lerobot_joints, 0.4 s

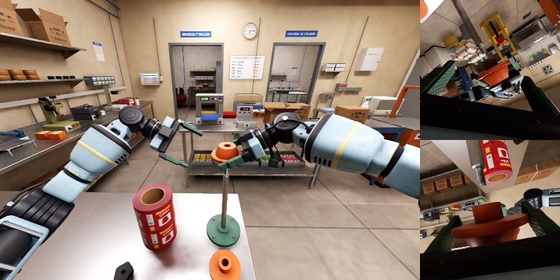R joints 108 21 -93 69 -31 57 -62, 535 44 348, -9 87 -49, -99 -10 1, 100. L joints 79 36 -39 79 113 -81 88, 542 149 367, 7 -89 -45, 72 -27 64, 110. Torso joints 513. Base. Camera 109 15 593, 90 15 -40, 17 -99 0
{"right_j1.pos": 108.2, "right_j2.pos": 20.9, "right_j3.pos": -93.2, "right_j4.pos": 68.5, "right_j5.pos": -30.7, "right_j6.pos": 56.9, "right_j7.pos": -62.5, "right_grip.pos": 91, "left_j1.pos": 79.4, "left_j2.pos": 36.1, "left_j3.pos": -39.4, "left_j4.pos": 78.7, "left_j5.pos": 113.4, "left_j6.pos": -81.3, "left_j7.pos": 88.2, "left_grip.pos": 100, "t1.pos": 513.1, "forward.pos": 0.0, "left.pos": 0.0, "turn_left.pos": 0.0}

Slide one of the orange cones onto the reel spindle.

{"right_j1.pos": 106.2, "right_j2.pos": 21.8, "right_j3.pos": -92.8, "right_j4.pos": 70.0, "right_j5.pos": -31.0, "right_j6.pos": 55.1, "right_j7.pos": -64.1, "right_grip.pos": 81, "left_j1.pos": 79.8, "left_j2.pos": 36.6, "left_j3.pos": -41.0, "left_j4.pos": 80.1, "left_j5.pos": 111.0, "left_j6.pos": -82.1, "left_j7.pos": 87.7, "left_grip.pos": 100, "t1.pos": 513.2, "forward.pos": 0.1, "left.pos": 0.0, "turn_left.pos": 0.0}
